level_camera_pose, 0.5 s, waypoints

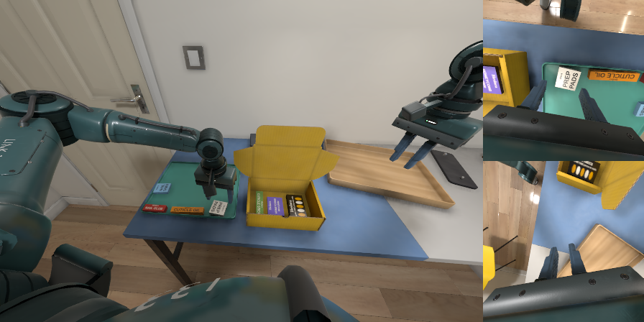R 397 252 304, 0 100 0, -44 0 90, 22. L -71 428 325, 2 100 0, -98 2 21, 63. Base. Head 17 40. Camera 500, 0 64 77, 100 0 0
R599563326500600500456500590022 L482607331502600500402502521063 B500500500 E500500

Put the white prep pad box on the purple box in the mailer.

R599563326500600500454500589021 L480610331502600500402501521063
